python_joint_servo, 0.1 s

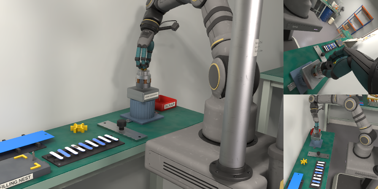R joints 30 36 13 71 21 97 -130, 465 -83 987, 1 0 -100, -35 94 0, 27, tips 13 19 104, 20 58 105, 6 60 105. Torso joints 519. Base. Camera -483 821 1264, 70 -66 -28, -68 -73 3
arm.servo_j([0.524, 0.636, 0.233, 1.239, 0.361, 1.691, -2.269])
arm.gripper.move(0.027)
arm.move_thumb(0.013, 0.019, 0.104)
arm.move_index(0.020, 0.058, 0.105)
arm.move_middle(0.006, 0.060, 0.105)
torso.move(0.519)
base.move(0.000, 0.000, 0.000)

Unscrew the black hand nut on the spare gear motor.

arm.servo_j([0.516, 0.637, 0.234, 1.237, 0.359, 1.690, -2.260])
arm.gripper.move(0.013)
arm.move_thumb(0.013, 0.022, 0.104)
arm.move_index(0.020, 0.057, 0.105)
arm.move_middle(0.005, 0.059, 0.105)
